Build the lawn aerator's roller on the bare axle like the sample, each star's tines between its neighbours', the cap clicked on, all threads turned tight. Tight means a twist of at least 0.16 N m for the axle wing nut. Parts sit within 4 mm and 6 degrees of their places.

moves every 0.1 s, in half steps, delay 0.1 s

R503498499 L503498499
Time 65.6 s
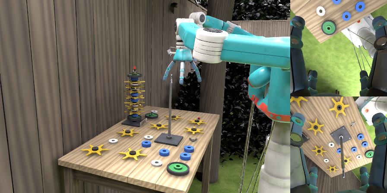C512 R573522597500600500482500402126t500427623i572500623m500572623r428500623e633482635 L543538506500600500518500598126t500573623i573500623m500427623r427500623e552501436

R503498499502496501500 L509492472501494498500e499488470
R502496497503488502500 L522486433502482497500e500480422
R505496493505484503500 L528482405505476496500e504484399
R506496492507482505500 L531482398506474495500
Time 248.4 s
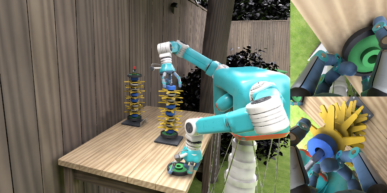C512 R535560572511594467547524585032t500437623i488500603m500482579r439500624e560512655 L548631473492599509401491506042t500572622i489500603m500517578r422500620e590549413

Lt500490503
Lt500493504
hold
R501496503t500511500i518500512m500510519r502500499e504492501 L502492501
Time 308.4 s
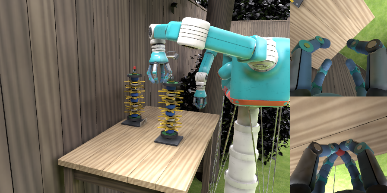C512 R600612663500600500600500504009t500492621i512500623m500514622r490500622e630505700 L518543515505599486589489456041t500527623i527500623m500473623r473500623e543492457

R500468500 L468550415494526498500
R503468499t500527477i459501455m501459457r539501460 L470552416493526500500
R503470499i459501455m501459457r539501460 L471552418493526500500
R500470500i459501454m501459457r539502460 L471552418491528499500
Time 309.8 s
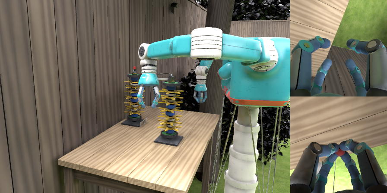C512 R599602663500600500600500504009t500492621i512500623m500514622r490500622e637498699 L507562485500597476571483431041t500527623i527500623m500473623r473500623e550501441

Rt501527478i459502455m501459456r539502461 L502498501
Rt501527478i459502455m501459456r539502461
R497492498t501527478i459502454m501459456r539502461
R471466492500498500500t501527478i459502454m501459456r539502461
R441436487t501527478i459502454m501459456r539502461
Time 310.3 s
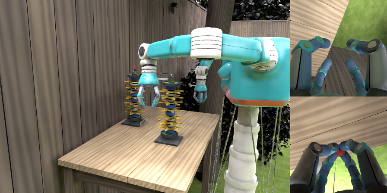C512 R599602663500600500600500504009t500491622i512500623m500513622r490500622e637498699 L507562486500597476571483431041t500527623i527500623m500473623r473500623e550501441

R429424483500496500500t501526478i459502454m501459456r539502461
R426424484t501526478i459502454m501459456r539502461
R426424484500496500500t501526478i459502454m501459455r539502461
R428424482500496500500t501526478i459502454m501459455r539502461e456478490
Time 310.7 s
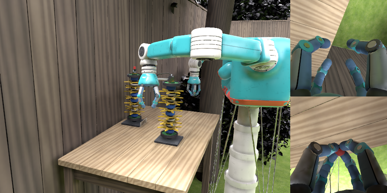C512 R584587659500600500600500506009t500491622i512500623m500513622r490500622e632494698 L507562486500597476571483431041t500527623i527500623m500473623r473500623e550501441

R430424479500496500500t501526478i459502454m501459456r539502462
R432426475t501526478i459502454m501459457r538502462
R432426468500498500500t501526479i459502454m501459457r538502462
R434428458500496500500t501526479i459502454m501459456r538503462
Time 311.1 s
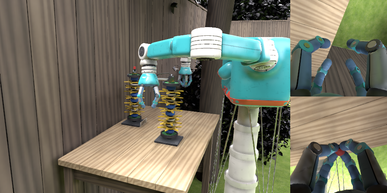C512 R568571655500600500600500509009t500491622i512500623m500513622r490500622e622490696 L507562486500597476571483431041t500527623i527500623m500473623r473500623e550501441

R442432446t501526479i459502454m501459456r538503462
R447436435500496500500t501526479i459502454m501459456r538503462
R455440424t501526479i459502454m501459456r538503462e430472457
R464448418502498501500t501526479i459502454m501459456r538503462
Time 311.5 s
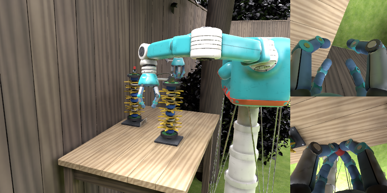C512 R554556643500600499599500511009t500491622i511500623m500513622r490500622e608486690 L507562486500597476571483431041t500527623i527500623m500473623r473500623e550501441

R472454410502498501500t501526479i459502454m501459456r538503462
R477460407500498500500t501526479i459502454m501459456r538503463
R483464404500498500500t501526479i459502454m501459456r538503463
R486466401499496502500i459502454m501459456r538503463
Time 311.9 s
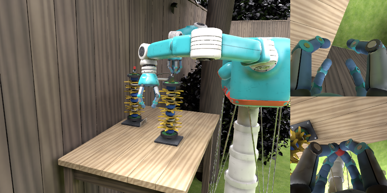C512 R547546623500600500599500513009t500491622i511500623m500513622r490500622e593481679 L507562486500597476571483431041t500527623i527500623m500473623r473500623e550501441

R487468399t501526480i459502454m502459456r538503463
R487468399500498500500t501526480i459502454m502459456r538503463e448478421
R487468399500498500500t501526480i459502454m502459456r538503463e454476418
R487468399t501526479i459502453m502459455r538503463
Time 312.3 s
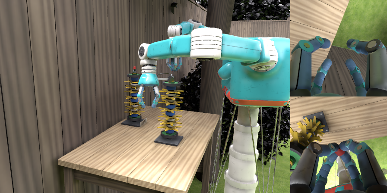C512 R543539601500600500599500515009t500491622i511500623m500513622r490500622e580477663 L507562486500597476571483431041t500527623i527500623m500473623r473500623e550501441

R487466399499498502500t501526479i459502453m502459455r538503463
R487466402500496500500t501526479i459502453m502459455r538503463
R487468402t501526479i459502453m502459456r538503463
R488470407499498502500t501526479i459502453m502459456r538503463
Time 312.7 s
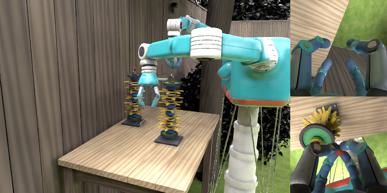C512 R540532579500600500599500517009t500491622i511500623m500513622r490500622e572473643 L507562486500597476571483431041t500527623i527500623m500473623r473500623e550501441

R495480441t501526479i459502453m502459455r538503463
Rt501526479i459502453m502459455r538503463
Rt501526479i459502453m502459455r538503463
R501498503t501526480i459502453m502459456r538503464
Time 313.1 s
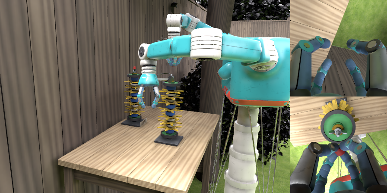C512 R538528565500600500598500518009t500491622i511500623m500513622r490500622e569472631 L507562485500597476571483431041t500527623i527500623m500473623r473500623e550501441

R501502498t501526480i459502453m502459456r538503464
R496518499t501526480i459502453m502459456r538503464
R490534500t501526480i459502453m502459455r538503463
R493534500t501526480i459502453m502459455r538503463
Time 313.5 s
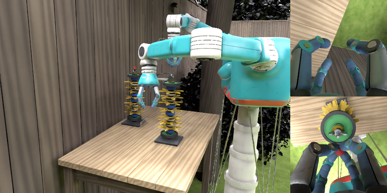C512 R538530565500600500598500518009t500491622i511500623m500513622r490500622e569473631 L507562485500597476571483431041t500527623i527500623m500473623r473500623e550501441

R498526499t501525480i459502453m502459455r538503463
R503516499t501525480i459502453m502459456r538503463
R503510499t501525480i459502453m502459455r538503463
R502510501t501525480i459503453m502459455r538503463
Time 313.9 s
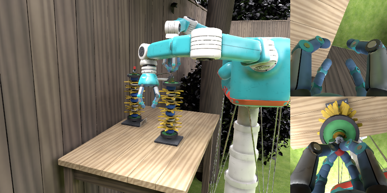C512 R536537565500600499598500518009t500491622i511500623m500513622r490500622e567477631 L507562486500597476571483431041t500527623i527500623m500473623r473500623e550501441

R502512501t501525480i459503453m502459455r538503463
R503506499t501525480i459503453m502459455r538503463
Rt501525480i459503453m502460456r538503463
R503502499501500498500t501526480i459503453m502460457r538503464
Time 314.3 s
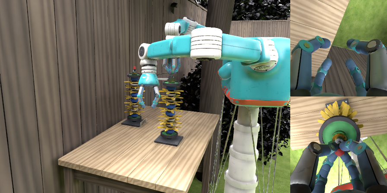C512 R536539565500600499598500518009t500491622i511500623m500513622r490500622e567478631 L507562486500597476571483431041t500527623i527500623m500473623r473500623e550501441

Rt501526480i459503453m502460457r538503464
R500498500t501526480i459503453m502460457r538503463
R502508501t501526480i459503453m502460457r538503463
R502520501t501526480i459503453m502460457r539503463
